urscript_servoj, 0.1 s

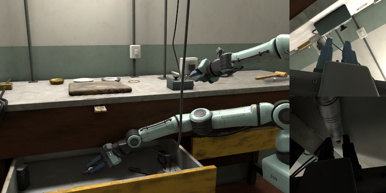R joints 36 76 57 28 -75 18 122, 643 -472 28, 80 -17 -58, -39 57 -72, 21. L joints -69 40 -2 84 60 9 56, 178 -440 414, 11 -93 -35, 75 -15 64, 22. Torso joints 162. Camera 747 617 599, -29 -93 -23, -95 30 0
servoj([0.6239, 1.3324, 0.9975, 0.4939, -1.3149, 0.3076, 2.1294]) # right
rq_move(199) # right
servoj([-1.2115, 0.6965, -0.0381, 1.4644, 1.0387, 0.1617, 0.9829]) # left
rq_move(195) # left
set_torso([0.162])

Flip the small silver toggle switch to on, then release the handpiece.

servoj([0.6219, 1.3411, 1.0081, 0.4828, -1.3065, 0.3147, 2.1102]) # right
rq_move(202) # right
servoj([-0.9951, 0.7721, 0.3357, 1.4568, 1.0968, -0.0614, 0.8658]) # left
